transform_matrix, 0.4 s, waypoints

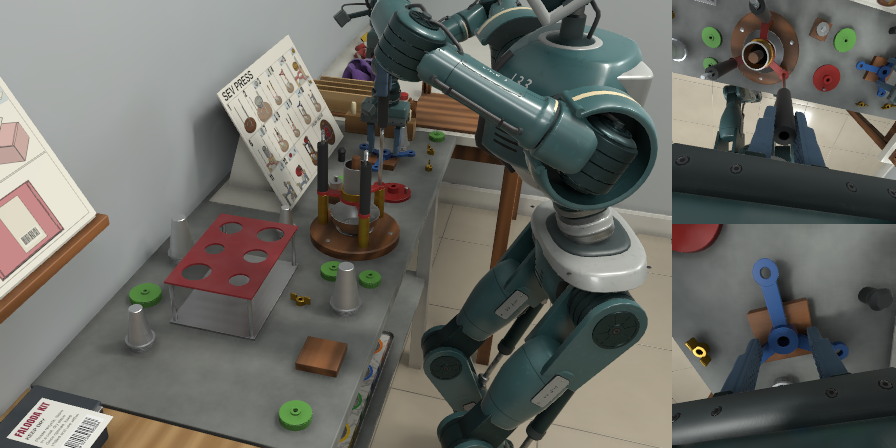R 272 -462 41, 0 0 -100, 93 -36 0, 52. L 312 -174 311, -1 0 -100, -34 -94 0, 20. Base. Camera 471 1160 828, -4 -85 -53, -100 5 1
right matrix: 0.361 0.933 -0.002 0.272 0.933 -0.361 0.003 -0.462 0.003 -0.003 -1.000 0.041; gripper: 0.052
left matrix: 0.940 -0.342 -0.006 0.312 -0.342 -0.940 -0.002 -0.174 -0.005 0.004 -1.000 0.311; gripper: 0.020
base: 0.000 0.000 0.000

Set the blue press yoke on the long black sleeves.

right matrix: 0.361 0.933 0.001 0.272 0.933 -0.361 -0.005 -0.461 -0.005 0.002 -1.000 0.038; gripper: 0.028
left matrix: 0.988 -0.157 -0.006 0.313 -0.157 -0.988 -0.003 -0.174 -0.006 0.004 -1.000 0.291; gripper: 0.014
